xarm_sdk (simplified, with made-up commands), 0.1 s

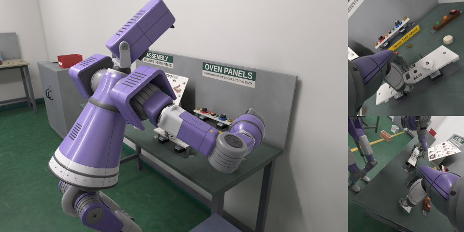R 406 -272 907, 0 0 -100, 0 100 0, 37, tips 15 21 124, 24 73 125, 6 73 125, -10 40 66. L 406 89 867, 0 3 -100, -100 1 0, 47, tips 15 -16 124, 24 -78 125, 6 -78 125, -10 -43 55. Base. Camera -417 -888 1493, 60 71 -37, 76 -65 0
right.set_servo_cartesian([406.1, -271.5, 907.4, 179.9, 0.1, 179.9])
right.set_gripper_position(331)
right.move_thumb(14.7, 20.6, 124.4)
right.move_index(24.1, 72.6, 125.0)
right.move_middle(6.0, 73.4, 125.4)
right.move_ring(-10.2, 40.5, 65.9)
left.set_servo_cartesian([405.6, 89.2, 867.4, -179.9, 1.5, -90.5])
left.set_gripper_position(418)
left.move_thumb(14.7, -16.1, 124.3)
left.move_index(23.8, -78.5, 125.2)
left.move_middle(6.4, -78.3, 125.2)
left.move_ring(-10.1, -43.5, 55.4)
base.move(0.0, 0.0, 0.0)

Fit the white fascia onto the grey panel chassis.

right.set_servo_cartesian([405.9, -271.3, 907.5, 179.8, 0.2, 179.8])
right.set_gripper_position(332)
right.move_thumb(14.8, 20.0, 124.4)
right.move_middle(5.9, 73.4, 125.3)
right.move_ring(-10.2, 40.5, 66.0)
left.set_servo_cartesian([405.6, 89.1, 862.4, -179.8, 1.5, -90.5])
left.set_gripper_position(287)
left.move_thumb(16.1, -36.2, 120.3)
left.move_index(22.3, -69.1, 124.1)
left.move_middle(6.3, -68.0, 122.9)
left.move_ring(-10.1, -43.0, 55.8)
base.move(0.1, 0.1, 0.0)
